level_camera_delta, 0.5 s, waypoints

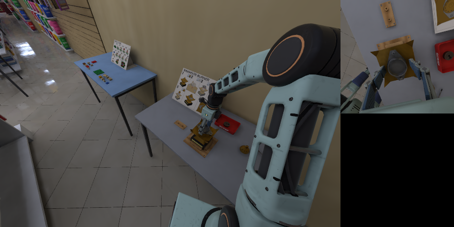R 218 597 455, 0 100 -1, 70 1 72, 80. Base. Camera 750, 0 72 70, 100 0 0

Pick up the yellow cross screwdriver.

R509474495500499500499 B500500500
